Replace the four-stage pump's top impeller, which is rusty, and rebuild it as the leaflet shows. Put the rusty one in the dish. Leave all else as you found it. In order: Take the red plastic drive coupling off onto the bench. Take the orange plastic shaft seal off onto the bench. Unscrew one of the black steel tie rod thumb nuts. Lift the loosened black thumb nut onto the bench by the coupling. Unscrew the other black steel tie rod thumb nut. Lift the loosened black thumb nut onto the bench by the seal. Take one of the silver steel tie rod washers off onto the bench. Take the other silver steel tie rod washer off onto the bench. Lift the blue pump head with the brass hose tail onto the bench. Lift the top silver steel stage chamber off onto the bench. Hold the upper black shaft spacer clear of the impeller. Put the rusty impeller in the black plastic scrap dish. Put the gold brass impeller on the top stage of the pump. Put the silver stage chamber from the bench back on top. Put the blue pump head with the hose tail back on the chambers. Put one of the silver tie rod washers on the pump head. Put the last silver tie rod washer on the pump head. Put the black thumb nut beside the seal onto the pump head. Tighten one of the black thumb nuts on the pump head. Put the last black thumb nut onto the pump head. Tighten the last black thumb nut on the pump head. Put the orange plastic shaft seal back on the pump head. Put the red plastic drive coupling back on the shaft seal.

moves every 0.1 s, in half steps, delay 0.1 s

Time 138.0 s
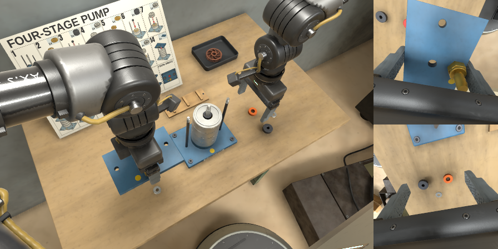C561 R553655350500600500451500587095e600552369 L484635303500600500549500413094e438542267

R573556528 L578466570
R568552528 L578472570
R559546524 L579480572
R548538518e552540506 L578488570e580492560
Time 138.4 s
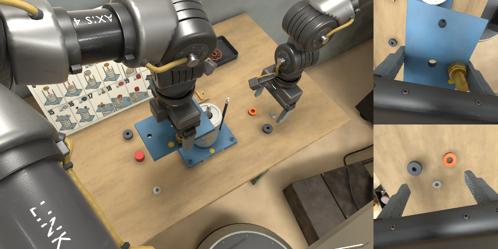C561 R570668356499600500451500587095e617563373 L503628320500600500549500413094e457537286

R539530514e541534504 L573496567e578496553
R528522509e528522502 L566502560e573502545
R514510505 L552512548
L536518532
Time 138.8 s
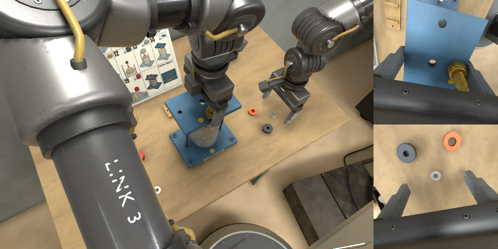C561 R576674359499600500451500587095e624568374 L517629333500600500549500413094e473538296

L516520516
L502516504
L498508499
hold
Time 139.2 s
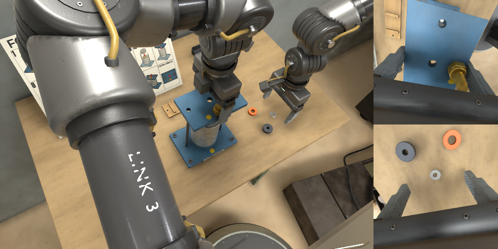C561 R576673359499600500451500587095e624568374 L519633335500600500549500413094e476541298

hold
hold
hold
hold
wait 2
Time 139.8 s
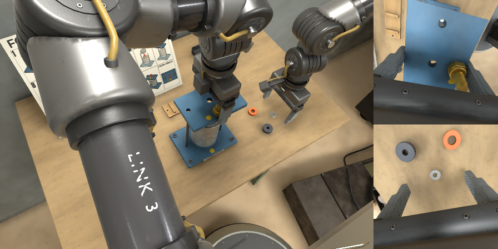C561 R576673359499600500451500587095e624568374 L519633335500600500549500413094e476541298

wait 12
R501500498500500500460
R501502498500500500460 L501498498
R498504499501498498460 L502500497
R498506499501498498460 L502502497
R499508497500500500460 L501504498
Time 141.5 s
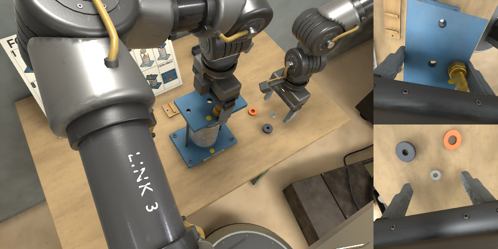C561 R576674359500600500451500587078e623569374 L519634335500600500549500413094e476542298

R501508498500500500473 L500506500
R501508498500500500500 L500508500
R501508498 L501508498
R498508499 L501508498
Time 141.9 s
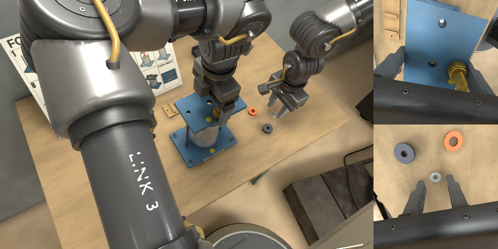C561 R576676359500600500450500587036e623570374 L519636335500600500549500413094e476543299

R498508499 L501506498
R500510500 L500506500
R501510498 L500506500
R501510498 L501508498
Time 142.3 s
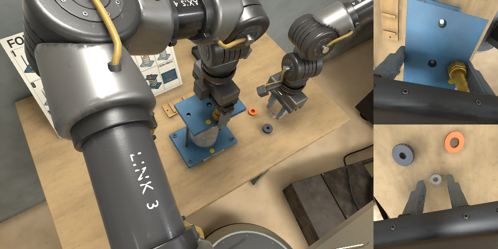C561 R576678359500600500450500587036e622572374 L519638335500600500549500413094e476545299

R501510498 L499508497
R500510500 L499506497
R500510500 L500506500
R500510500 L500508500
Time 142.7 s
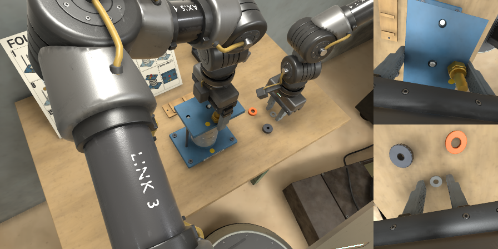C561 R576680359500600500450500587036e622574374 L519641335500600500549500413094e476547300

L501508498
R501502498 L501506498
L501506498
L500506500
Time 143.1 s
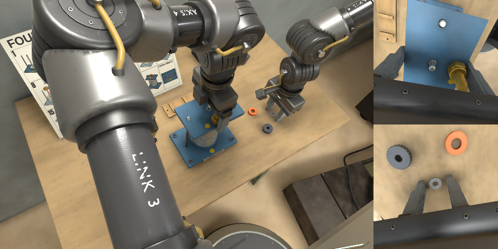C561 R576681359500600500450500587036e622574373 L519643335500600500549500413094e476548300

L500508500
L501508498
hold
hold
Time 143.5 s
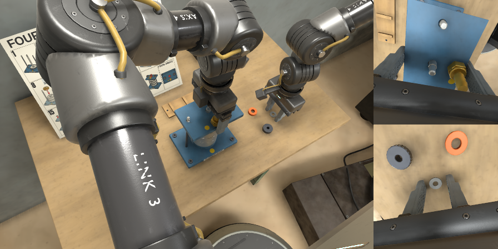C561 R576681359500600500450500587036e622574373 L519645335500600500549500413094e476550301

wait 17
L501500498
hold
hold
hold
R501502498500500500474 L500500500500500500516
hold
hold
hold
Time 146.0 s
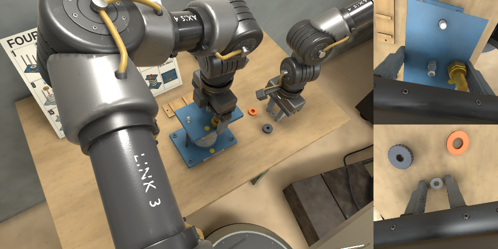C561 R576681358500600500450500587024e622574373 L520645335500600500549500413094e476550301

hold
hold
hold
hold
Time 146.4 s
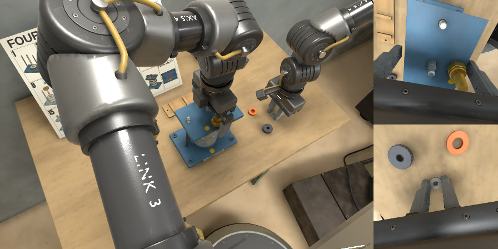C561 R576681358500600500450500587021e622574373 L520645335500600500549500413110e476550301

R499500502 L500498500
R499490502 L500482500
R497478501 L498460499
R491454496 L498430499
R480432491 L498410496
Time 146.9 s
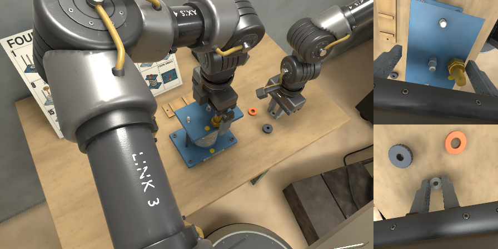C561 R576679359500600500450500587021e622573374 L519641335500600500549500413110e476548300

R466420486 L481420475e475438469
R452420482 L457446449e457436453
R440418478 L440484432e439458448
R437422476 L432518426e426496452
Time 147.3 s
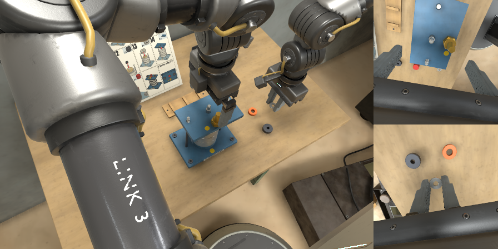C561 R569664356499600501451499587021e618562373 L515625330500600500549500413110e471534293

R435424478 L434542426e425522458
R434428476 L439554429e430532461
R434430476 L443562434e436544466
R430430474 L447570439e441552469
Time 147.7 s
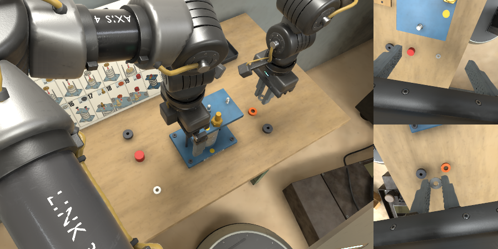C561 R553645351500600500450500587021e603548369 L500634313500600500549500413110e452540282

R429434473 L452578446e446568473
R426438474 L456586448
R430454474 L463590458
R438472477e445480470 L473590469
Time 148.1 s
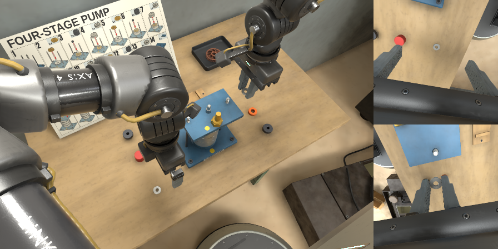C561 R540633346500600500451500587021e594541364 L491649303500600500549500413110e443551278

R460502487e464498482 L483582479
R486528495e482518498 L489570488
R502534501e494526505 L495554494
R503526502e497520505 L498540499
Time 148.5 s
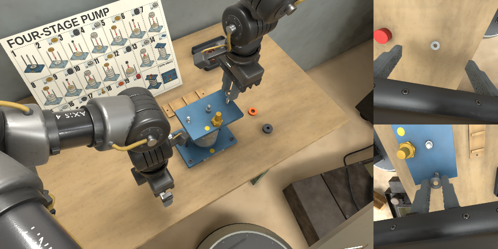C561 R531632343500600500451500587021e585540360 L486667297500600500549500413110e440565276

R502514501e499508502 L500522500
hold
hold
hold
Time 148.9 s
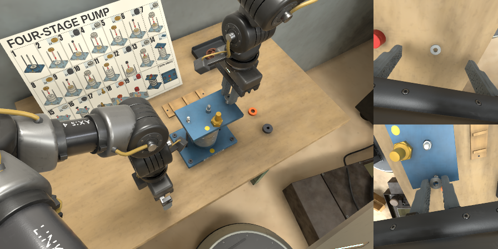C561 R531636343500600500451500587021e585543361 L486673297500600500549500413110e440570276

hold
hold
R500502500 L500500500500498500460
R500504500 L500504500500498500460
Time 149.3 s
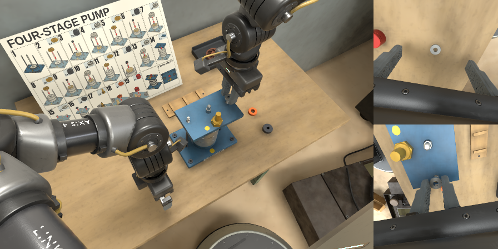C561 R531636343500600500450500587021e585543361 L486672297500600500549500413110e440570276

R500506500 L502508501500500500460
R499508502 L502508501500500500460
R499510502 L502508501500500500460
R500510500 L500508500500500500468
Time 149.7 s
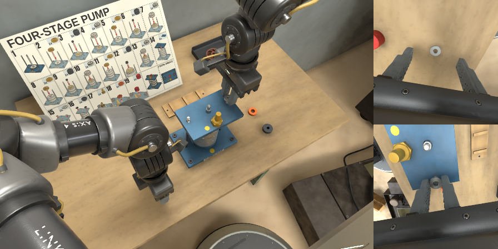C561 R531637343500600500450500587021e584544361 L486674297500600500550500413061e440571276

R501510498 L500508500
R501510498 L500508500
R500512500 L500508500
R500512500 L500508500
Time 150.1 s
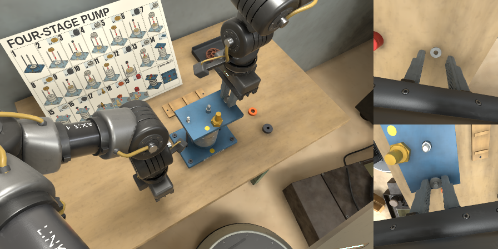C561 R531639343500600500450500587021e584545361 L486676298500600500550500413036e440572276

R500508500 L500510500
L501510498
L501510498
L500510500
